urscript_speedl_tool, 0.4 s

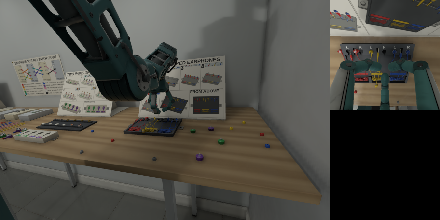R -41 198 609, 0 100 1, 67 1 -74, 19, tips 0 -18 137, 15 9 137, -16 9 137. Base. Camera 255, -3 30 95, 100 10 0

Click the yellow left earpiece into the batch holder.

speedl(in_tool([0.001, -0.058, 0.031, 0.00, 0.00, 0.00]), a=5)
rq_move(242)
set_thumb([0.000, 0.016, -0.001])
set_index([-0.013, -0.007, 0.000])
set_middle([0.013, -0.007, 0.000])
set_base([0.000, 0.000, 0.000])
